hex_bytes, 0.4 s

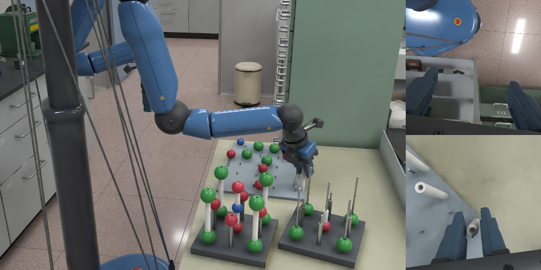R 308 684 1275, 33 90 30, 68 0 -74, 23. L -186 613 1666, 0 100 0, 27 0 96, 94. Base. Camera 761, 0 41 91, 100 0 0

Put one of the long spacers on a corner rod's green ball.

7FE800807800800800E8C800800800800800800000800800800
